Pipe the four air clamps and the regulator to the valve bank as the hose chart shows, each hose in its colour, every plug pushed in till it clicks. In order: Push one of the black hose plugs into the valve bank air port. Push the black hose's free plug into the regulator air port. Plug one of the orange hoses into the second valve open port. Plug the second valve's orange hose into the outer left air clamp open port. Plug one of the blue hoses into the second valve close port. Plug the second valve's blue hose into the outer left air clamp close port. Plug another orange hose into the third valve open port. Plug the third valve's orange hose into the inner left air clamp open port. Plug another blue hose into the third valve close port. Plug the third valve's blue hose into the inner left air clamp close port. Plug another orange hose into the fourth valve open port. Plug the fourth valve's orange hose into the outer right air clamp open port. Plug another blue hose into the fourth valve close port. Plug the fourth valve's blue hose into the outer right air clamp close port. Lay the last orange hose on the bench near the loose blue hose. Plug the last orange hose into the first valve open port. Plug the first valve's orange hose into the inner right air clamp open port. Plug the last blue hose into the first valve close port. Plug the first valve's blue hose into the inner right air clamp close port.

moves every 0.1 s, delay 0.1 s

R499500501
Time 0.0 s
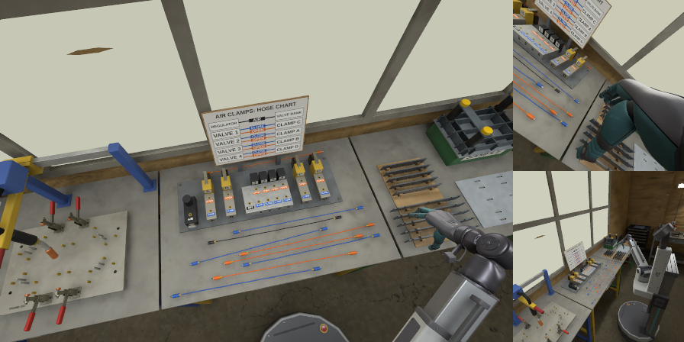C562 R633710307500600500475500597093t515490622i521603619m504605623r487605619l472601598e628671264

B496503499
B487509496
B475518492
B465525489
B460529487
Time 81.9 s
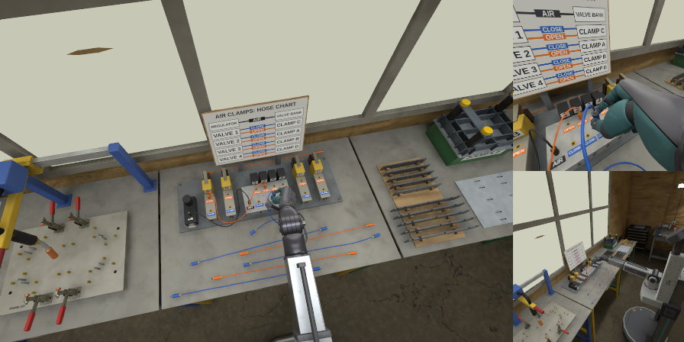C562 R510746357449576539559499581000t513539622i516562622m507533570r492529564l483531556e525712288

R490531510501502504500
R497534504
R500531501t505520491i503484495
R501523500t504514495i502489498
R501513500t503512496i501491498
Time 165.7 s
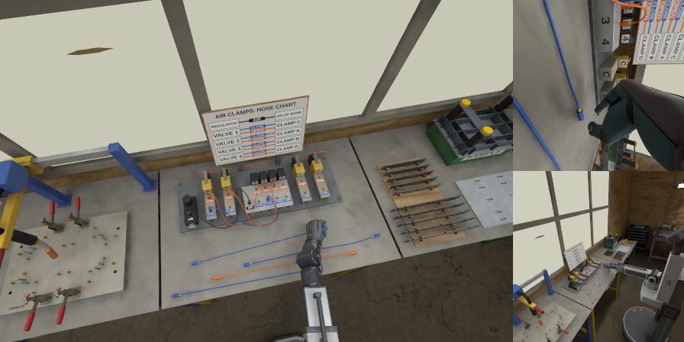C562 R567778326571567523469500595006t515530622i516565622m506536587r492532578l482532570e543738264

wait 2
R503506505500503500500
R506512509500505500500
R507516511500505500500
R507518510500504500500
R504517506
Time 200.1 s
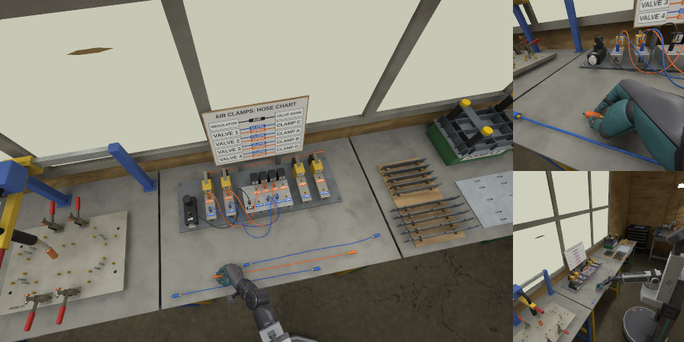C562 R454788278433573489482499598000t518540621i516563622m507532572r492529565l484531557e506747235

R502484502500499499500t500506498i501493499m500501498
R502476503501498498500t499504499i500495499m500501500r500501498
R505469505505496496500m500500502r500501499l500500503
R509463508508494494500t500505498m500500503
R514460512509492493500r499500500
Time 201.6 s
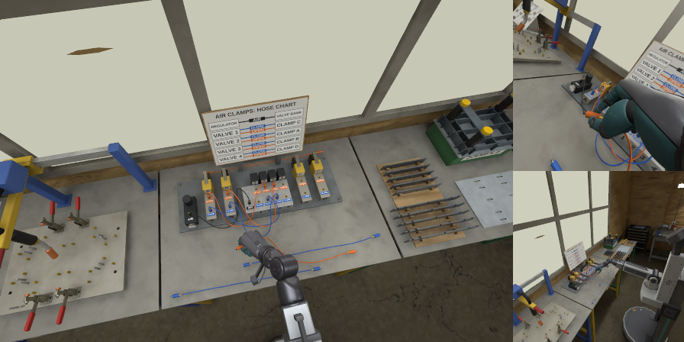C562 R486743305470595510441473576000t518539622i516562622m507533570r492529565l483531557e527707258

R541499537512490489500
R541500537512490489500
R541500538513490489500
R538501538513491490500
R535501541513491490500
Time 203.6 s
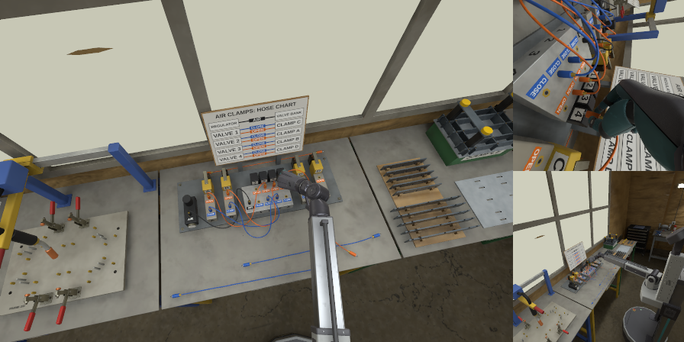C562 R528760380505569572400499508000t519539622i516562622m507533570r492529564l483531557e552724319

Ri501494499m500500502r499501499l500500502
Rm500500503r499501500l501500503
hold
hold
hold
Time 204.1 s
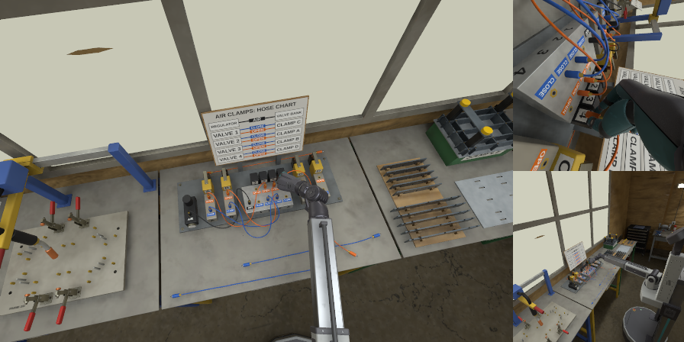C562 R528761380505568573400500507000t518539622i516563622m507533573r492530566l483531558e552724319

R499505500500500498500
R498511500501500495500
R498515499501500494500
R499515499501500495500
R499512499
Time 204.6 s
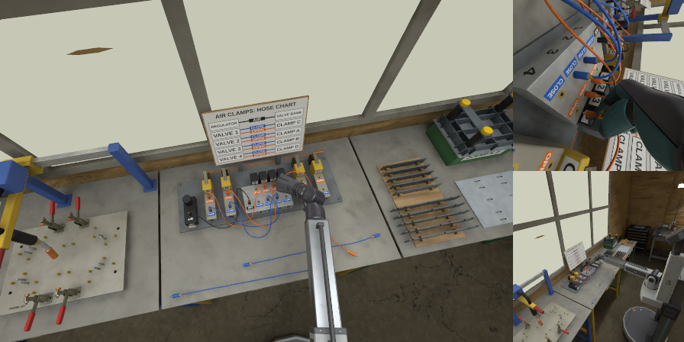C562 R527767380510567574400507507000t518539622i516563622m507533573r492530566l483531558e549728319

R500508500
R501505500
R501504500
R500503500
Rt501508497i501493499r500500499
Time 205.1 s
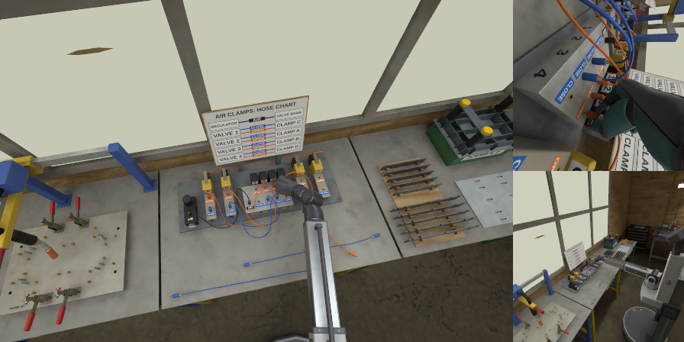C562 R527769380510567574401507507000t518539622i516563622m507533573r492530566l483531558e548730318

Rt502510496i501492498m500500499r500500498
Rt502511496i501490498m500500498l501500500
Rt502512495i501488497r500499497l500500499
Rt502514495i502486497m500500498
Rt502515494i502485496
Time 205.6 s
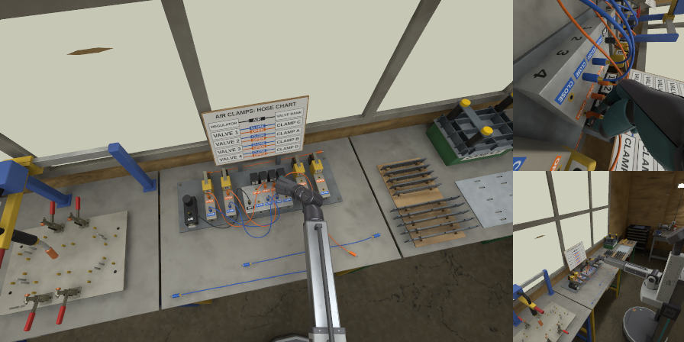C562 R527769380510567574401507507000t518540622i516563622m507533571r492529565l483531557e548730318

Rt503515494
Rm500500499
hold
R501502501t503519492i503482495
R501503501t504528485i505472490m500500501
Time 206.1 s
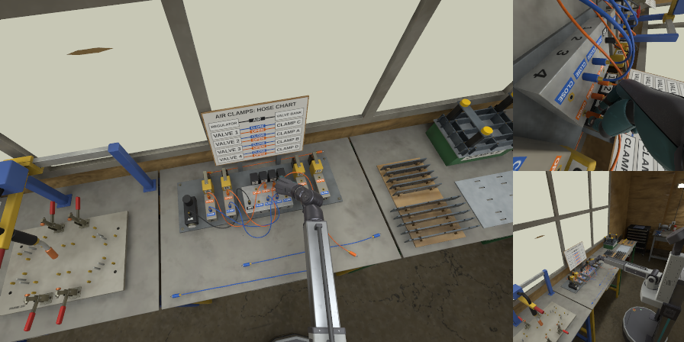C562 R527769380510567574401507507000t519540622i516562622m507533570r492529564l482531557e549730318

R501504501t504530482i506469487
R501506501t504533482i506469487m500499500
R502509501m500500499
R502510501t504532482i506468486
R502511502t502532481
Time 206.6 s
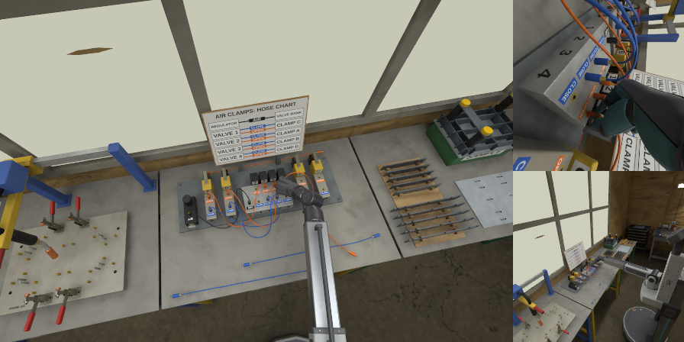C562 R527771379510566574401507507000t518541622i516562622m507533570r492529564l482531557e549732318

R502509502
hold
hold
hold
R502505503t503530483i506467487
R502503503t501518491i504477493m500500503r500500503l501500503
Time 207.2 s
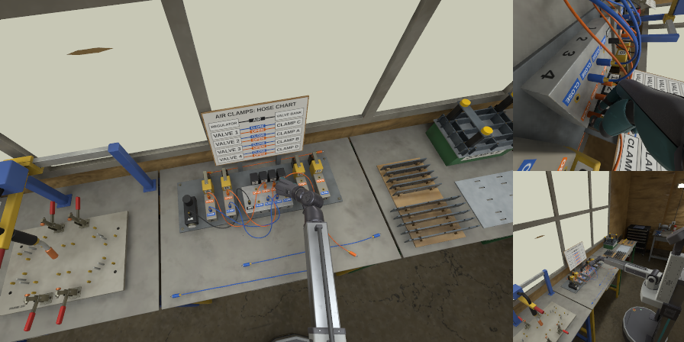C562 R527772379510566574400507507000t517542622i516563622m507533570r492529564l482531557e549733318

R502501503t499499498i501493499m499502510r499501506l500501509
R502500502t498488500i500503500r499502511l500500510
R502500502t497487500i499504500m499503509l500502510
Rt497489501m500502507r500502506
Rt499496500i499502500m500501506r500501503l500501502
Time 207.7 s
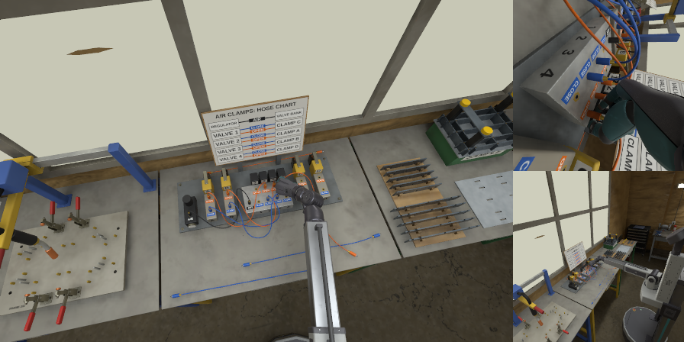C562 R528771380510567574401507507008t515529622i515567623m506536583r491531577l482532569e549732318

Rl500501502
Rt500503500i500498500
R500496497t501507499i501492499m500500499r500499498l501500500
R500491492t501512497i502488498m500498496r500499496l501499496
R498485487499503501500t500499501i500499500m500500501r499500500l500500501
R496480482497506503500m500501502r500500501
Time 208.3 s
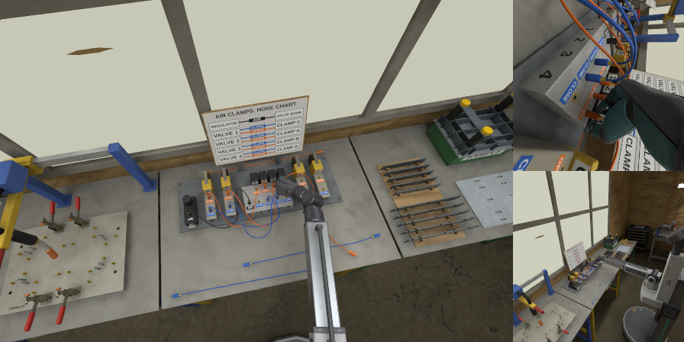C562 R527769378510567574401507508000t516537620i516561622m506535584r492531576l482532568e549729315

R492478479494510505500t499494502
R489479478492514507500
R488480479492515508500
R489478479492516508500
R491476480493515507500
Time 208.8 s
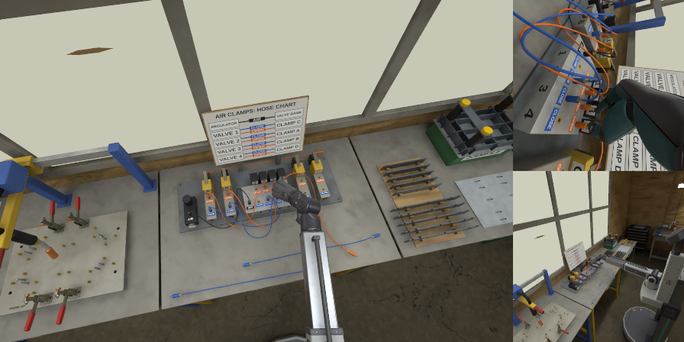C562 R522758366517576562405498530005t515530622i515565623m506536587r492531578l482532571e541718303

R495473482494515505500
R504467483497514502500
R513462483500514499500
R526472478501514497500
R537486473501514496500
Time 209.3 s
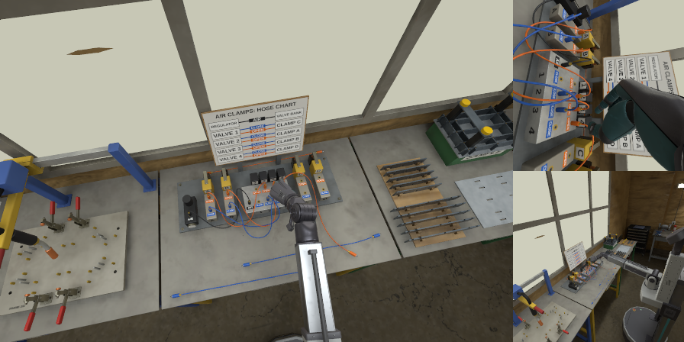C562 R524741356529581552416495554005t515530622i515565623m506536587r492531578l482532571e537703290

R543496469501514496500
R544501468501514496500
R544504468501514497500
R545505468501514496500
R544508469501514496500
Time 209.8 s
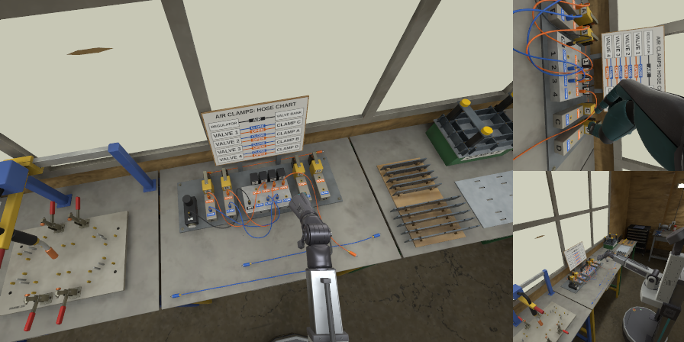C562 R547740338545578544433497574005t515530622i515565623m506536587r492531578l482532571e546704270

R544512469500514496500
R543517470500514496500
R542521471500515496500
R541524471501515496500
R540525472501514496500
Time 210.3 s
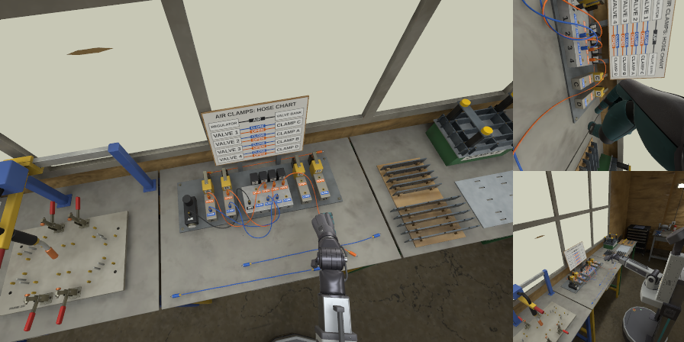C562 R570747320560574532454499589005t515530622i515565623m506536587r492531578l482532571e554712255

R540527472500514496500
R539529473500514496500
R532533478500513496500
R526537483500512497500
R519540487500510497500
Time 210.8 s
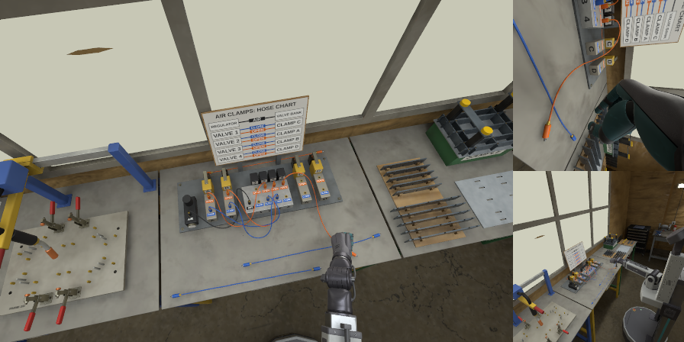C562 R589762305570569517477500597005t515530622i515565623m506536587r492531578l482532571e559726245

R514538490500509498500
R510530494500507498500
R506519497500504499500
R502510499
R501504500499501500500
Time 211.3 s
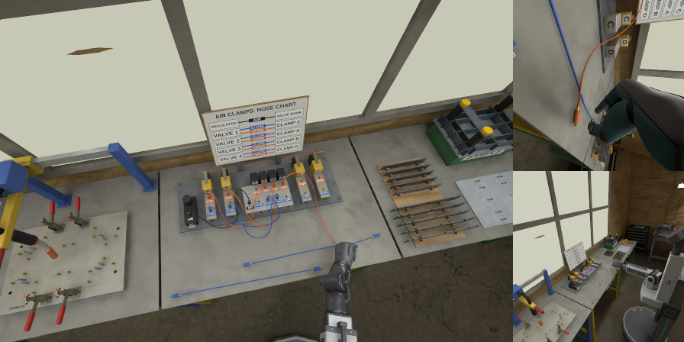C562 R595777300574567509489499599005t515530622i515565623m506536587r492531578l482532571e560738244

hold
hold
hold
R501501502500504500500
R502503503500509500500
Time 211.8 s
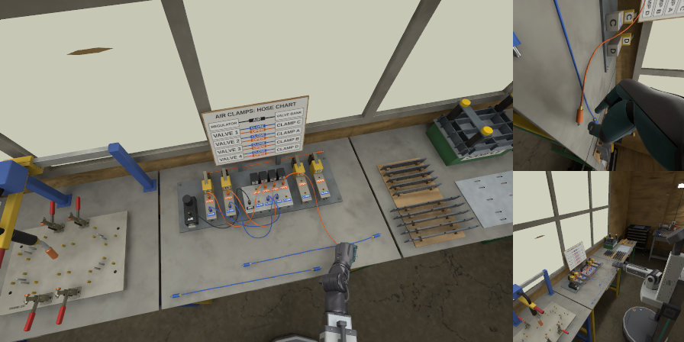C562 R595778300574567506492500600005t515530622i515565623m506536587r492531578l482532571e559738245

R502505504500513500500
R502505505500515499500
R503505505500517499500
R504505505500518500500
R503505505500517500500
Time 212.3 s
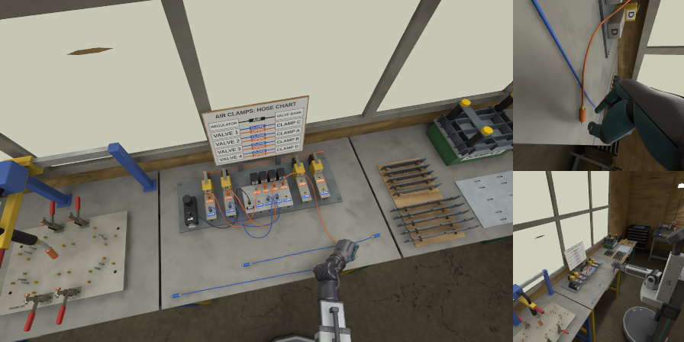C562 R597780301573567486520499598005t515530622i515565623m506536587r492531578l482532571e555740256

R504505506500517499500
R504506505499517500500
R503506505499517500500
R503507504500514500500
R502509504500509499500
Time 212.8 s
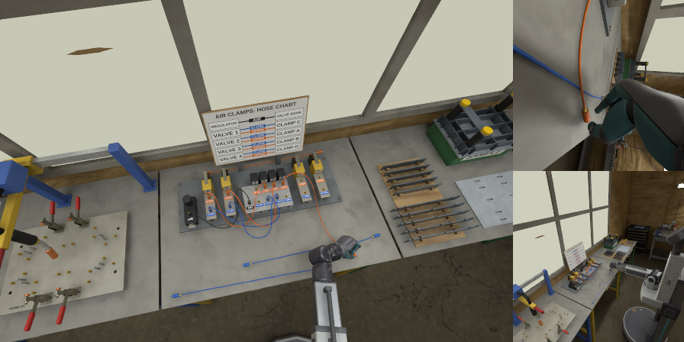C562 R598783303565567465548499588005t515530622i515565623m506536587r492531578l482532571e553743270

R502511502500505500500
R501512501
R500509500
R500506501
Rt502499500
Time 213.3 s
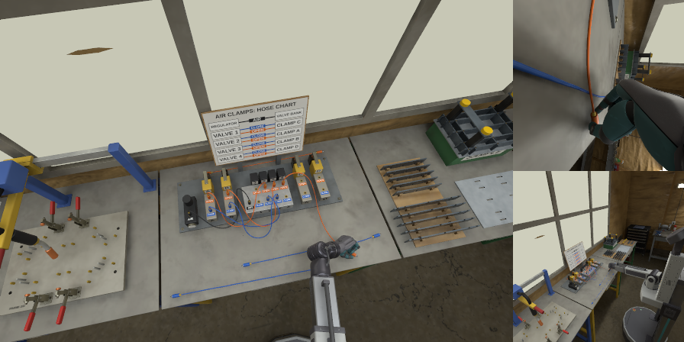C562 R599788303564567462552499585005t512531622i515565623m506536587r492531578l482532571e553747273

hold
Rt504499500
hold
Rt503502500i500498500
Rt503505500i501495499
hold
Rt503505500i501497499
Rt502505500i500500501
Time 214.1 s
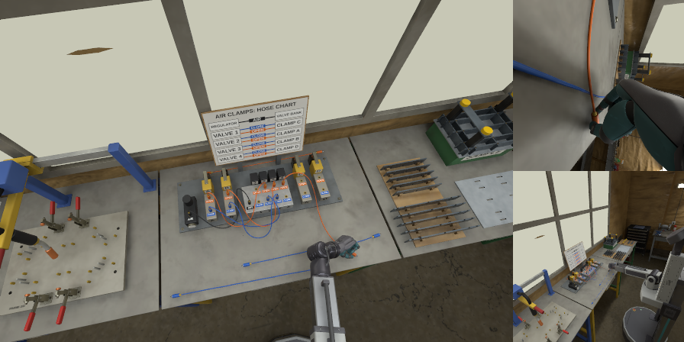C562 R599788303564567462552499585002t513533622i516563622m506536587r492531578l482532571e553747273

Ri500501500
Rt503505500
Rt502505500i500499500
Rt503506499i501496499
Rt503502499i500499500
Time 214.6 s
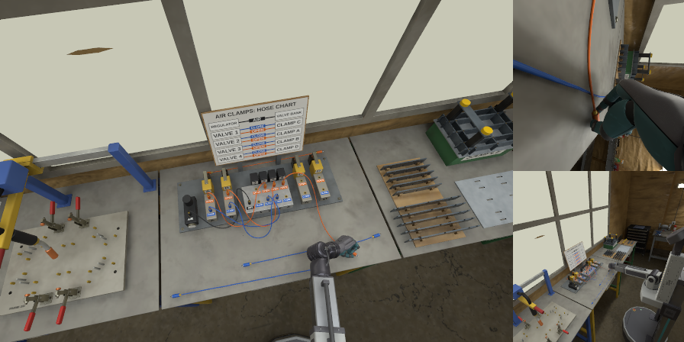C562 R599788303564567462552499585000t512537623i516563622m506536587r492531578l482532571e553747273

Rt503507497i501493499m500499499r500500499l501500499
Rt504513495i502487497m500498496r500499496l502499497
Rt504517493i503483495m500498496l502499496
Rm500498496r500499496l502499496
R500503500m500498496r500499496l502499496
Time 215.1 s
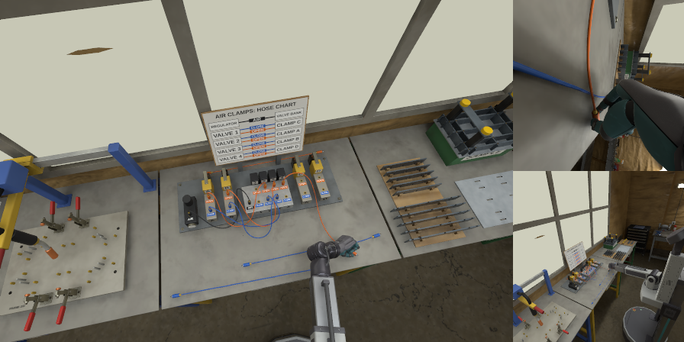C562 R599788303564567462552498585000t513539621i516562622m506535584r492530575l483531566e553747273

Rm500498496r500499496l501499496
Rm501498496r500499496l501499496
Rt503517493i503481494m501499496r500499496l501500497
R500502500t504518492i504479493m500499496r500499496l501500497
R500500500t504519492m500499496r500499496
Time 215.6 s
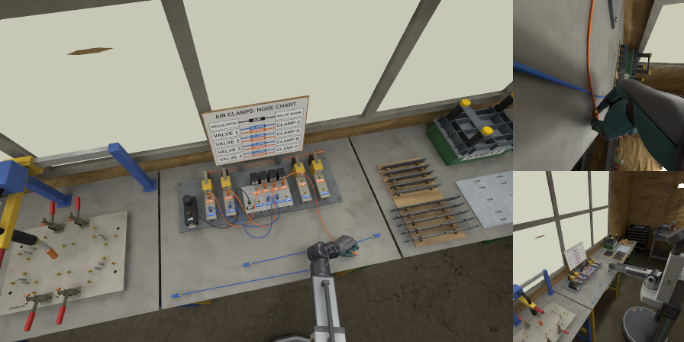C562 R599788303564567462552498585000t513539621i516562622m507534580r492529569l484530560e553747273

R500497500m500499496r500499496
R500494501m500499496r500500496l500501499
R500486501t503517493i500483495m500499496
R500476502501500502500t503510496i499489497m500499496l500501499
R499467503505501506500t503508497i499491498m500499496r500500497l500501499
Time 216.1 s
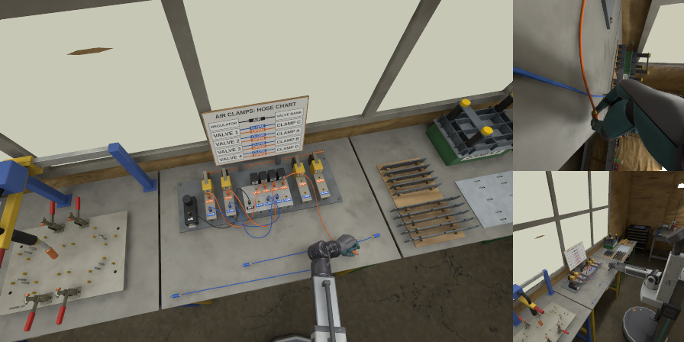C562 R599782303563568463552499585000t513538621i516562622m507533574r492528566l483530557e553742272

R499460506508503510500m500499496
R497458511510503512500m500500496
R495457517511503513500t502510497i501492498r499501498
R493458523511503514500
R491460528511503514500t502513496i502490498
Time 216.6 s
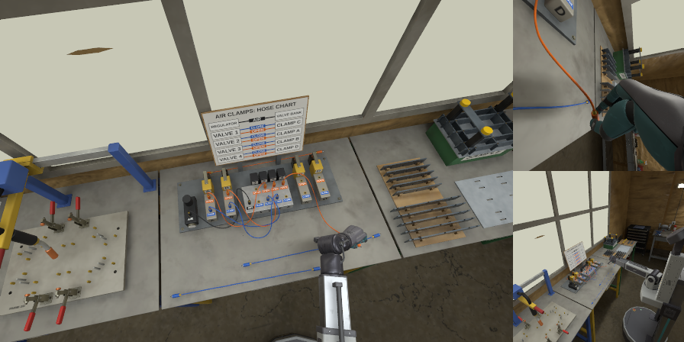C562 R596760311544586474557495582000t514538622i516562622m507533570r492529564l483531556e558718274

R490462532512503514500t502511496r500500499
R489467534512504515500
R488473537513504515500t502512495i501488497
R488480540513503515500t502515494i501486496
R486488543513503515500t503518493i502485496
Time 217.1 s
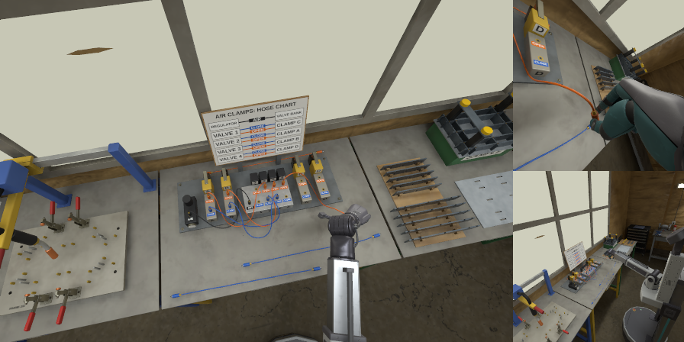C562 R589744330519598494564493576000t513537622i516561622m507533570r492529564l483531556e562701285

R485494546513504515500t503520492i503483495
R485499547512504515500t504522491i503481494
R485501549513503515500t504521490
R484501549513503515500
R484501548513503515500
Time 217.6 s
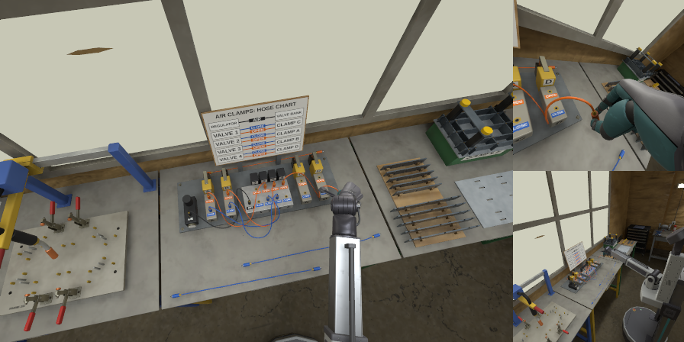C562 R581742357493598517571494570000t512538622i516561622m507533570r492529564l483531556e564699302

R484503548513504515500
R484505546513504515500
R485507544514503515500
R487510540514503515500
R491520530511503513500
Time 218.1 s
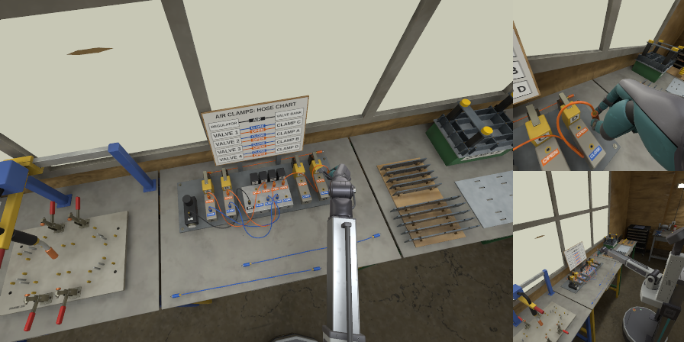C562 R573744382469586540576497565000t512538622i516561622m507533570r492529564l483531556e565706317

R494530520509503510500
R498535511507502508500
R500536505506502507500
R501529501504501505500
R500520500503501503500t505515494i502487496
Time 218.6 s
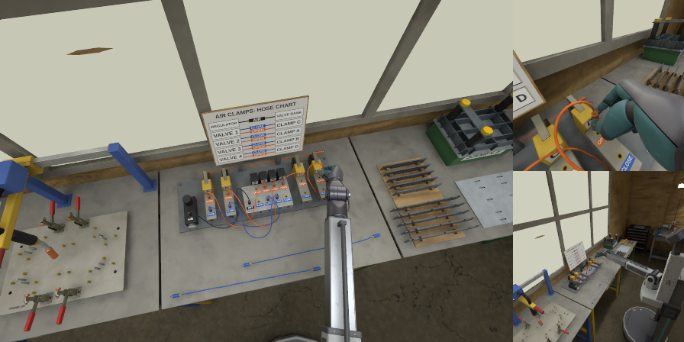C562 R571760389459575552579500562000t512538622i516561622m507533570r492529564l483531556e568724319

R500509500t504509497i501493498
R500504500i501492498
hold
hold
hold
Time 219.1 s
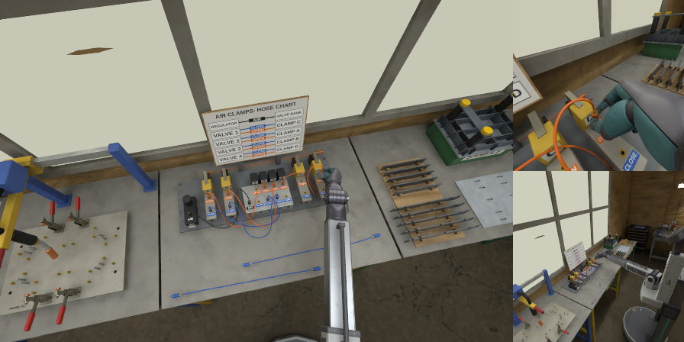C562 R571762389459574553579500561000t514538622i516562622m507533570r492529564l483531556e568727318

hold
hold
R499499500
hold
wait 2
R501506500499500500500
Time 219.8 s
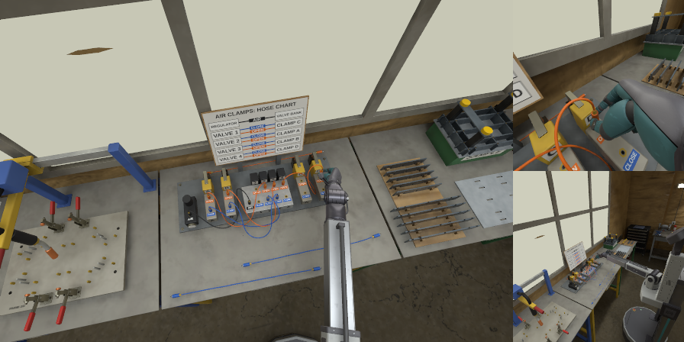C562 R571762389459574553579500561000t514538622i516562622m507533570r492529564l483531556e567727318

R501512500498500500500t501509497
R501514500
R501514500498500501500
R501511500
R500508500
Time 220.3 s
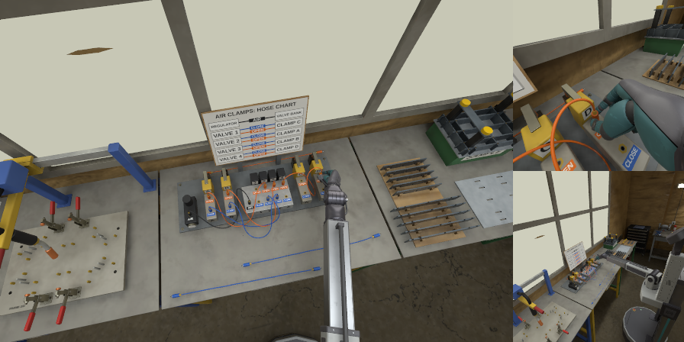C562 R571769389458575551579503561000t513538622i516562622m507533570r492529564l483531556e568732319

R500506500
R500505500
R500504500
Rt502511496i502488497
Rt502513495i502486496
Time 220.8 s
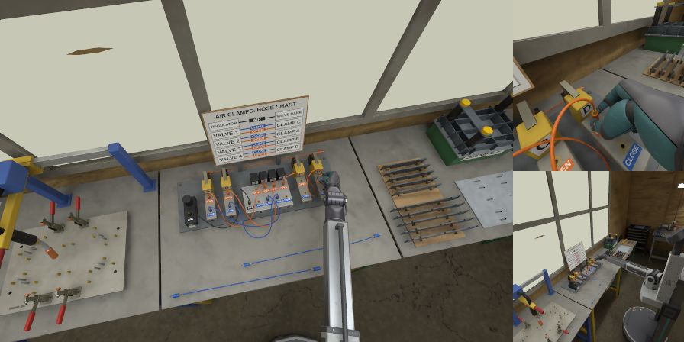C562 R571770388458575551579503561000t513538622i516562622m507533570r492529564l483531556e568733319

Rt502515494i502484496
Rt503517493i503483495
Rt502519492i503481494
Rt503521491i503480494
hold
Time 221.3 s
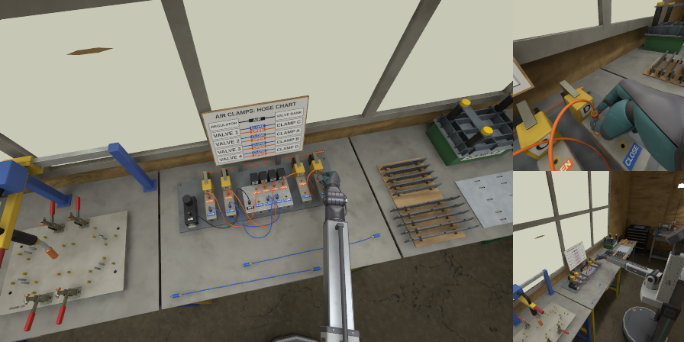C562 R571770388458575551579503561000t513538622i516560622m507533570r492529564l483531556e568733319

hold
hold
R500501501498500501500
R501501502497500502500
R501501502496500502500
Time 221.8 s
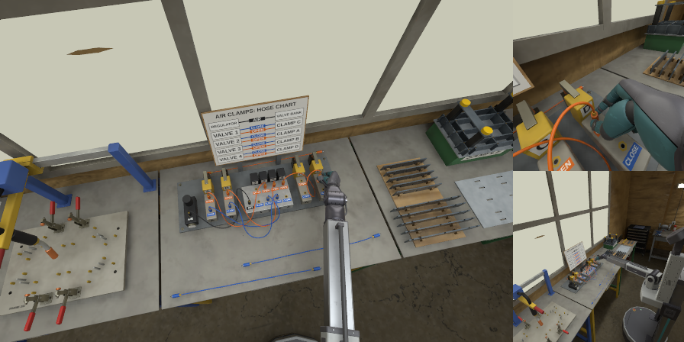C562 R571770389457576549579505561000t512537622i516559622m507533570r492529564l483531556e569733320

R501501502496499502500
hold
hold
hold
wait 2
R501503501499501501500
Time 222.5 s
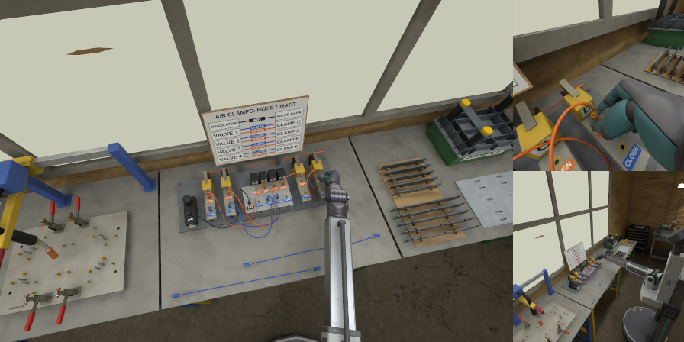C562 R572770389455576547579509561000t512537622i516559622m507533570r492529564l483531556e570731321

R501505501498501503500
R501507501498500503500
R501509501498500502500
R500509501499500501500t504522490i503483494
R500510501
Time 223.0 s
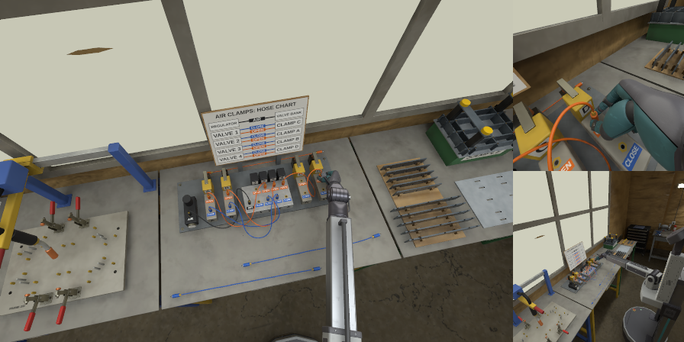C562 R572772389452575545579513561000t513537622i516559622m507533570r492529564l483531556e571732322

hold
hold
hold
R499504502t502516494i501486496
R499502501t501506498i501495499
R500501501t500499500i501500500r500500499
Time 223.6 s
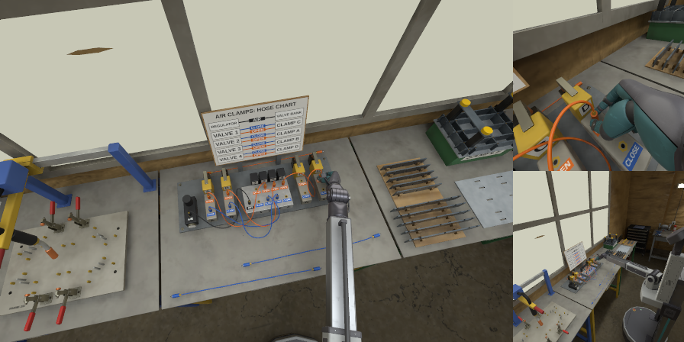C562 R572772389452575545578513561000t513537622i516560622m507533570r492529564l483531556e571732322

R500500502i501501500r500500501
Rt501500500i500501500r499500500
Rt501500500i500501500r500500499
R500500500t501498499i499503500m500500501r500500501l500500501
Rt502494499i499506500m500501506r500500503l500500502
